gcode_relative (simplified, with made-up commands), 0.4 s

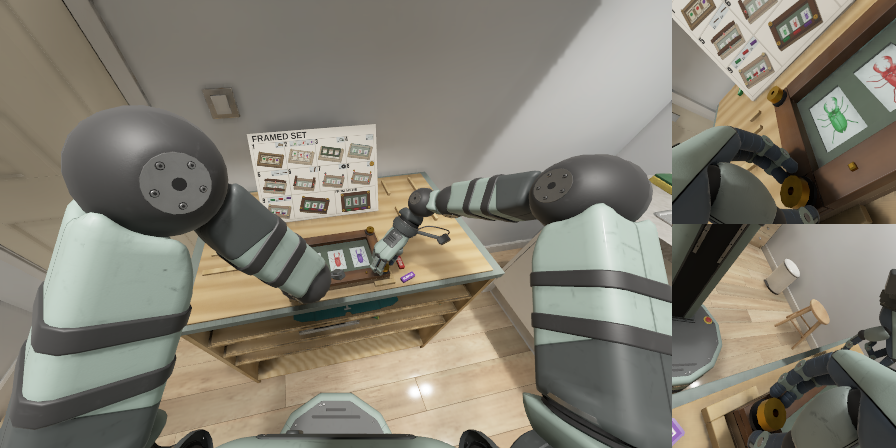R 468 -137 916, 0 0 -100, -57 82 0, 31, tips 13 17 105, 20 61 106, 6 61 105, -9 34 55. L 424 101 915, 0 1 -100, -88 -47 -1, 31, tips 13 -18 104, 20 -61 105, 6 -61 105, -8 -34 55. Base. Head 0 47. Camera 135 -1 1449, 68 0 -73, 0 -100 0

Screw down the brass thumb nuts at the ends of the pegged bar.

T1 G91 G1 X0.2 Y-0.5 Z0.3 A0.0 B0.0 C-1.0 S20.6
T1 M100 (thumb) 0.1 4.7 0.0
T1 M100 (index) 0.0 -6.4 0.0
T1 M100 (middle) 0.0 -6.7 0.0
T2 G91 G1 X0.4 Y0.5 Z-0.1 A0.0 B0.0 C-1.4 S19.7
T2 M100 (thumb) -0.3 -7.0 0.0
T2 M100 (index) 0.0 7.8 0.0
T2 M100 (middle) 0.0 4.8 -0.1
